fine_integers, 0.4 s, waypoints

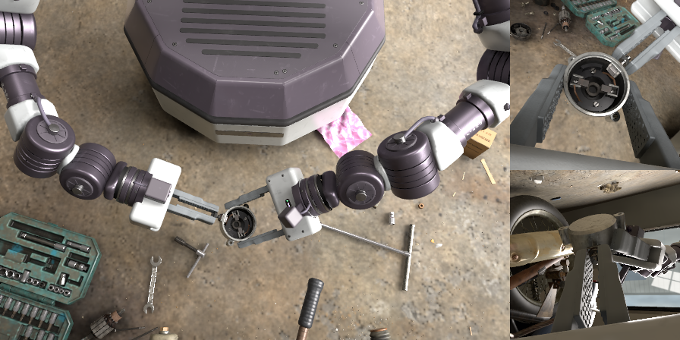R 463 -42 207, 24 94 -26, -97 24 -4, 9. L 473 -13 194, 27 -85 -46, -91 -37 15, 59. Camera 609 26 943, -30 -1 -95, -5 100 0
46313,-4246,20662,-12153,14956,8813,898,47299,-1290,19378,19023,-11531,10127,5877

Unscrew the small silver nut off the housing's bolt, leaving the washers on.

46277,-4301,20779,-16589,8006,2850,13,47399,-1353,19303,19109,-11626,10103,4947
